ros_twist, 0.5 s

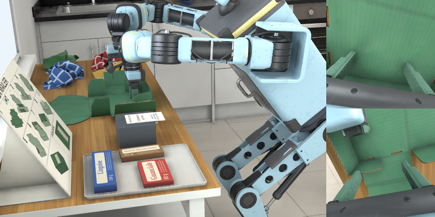R 518 -222 82, -3 1 -100, 100 -1 -3, 84. L 499 -82 15, 1 0 -100, 0 -100 0, 100. Base. Camera 668 1635 570, -15 -93 -33, -98 18 -5

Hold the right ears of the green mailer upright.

right_twist: {linear: {x: 0.169, y: 0.002, z: 0.042}, angular: {x: 0.00, y: -0.02, z: 0.00}}
right_gripper: {position: 0.096}
left_twist: {linear: {x: 0.000, y: 0.000, z: 0.000}, angular: {x: 0.00, y: 0.00, z: 0.00}}
left_gripper: {position: 0.100}
cmd_vel: {linear: {x: 0.000, y: 0.000}, angular: {z: 0.000}}
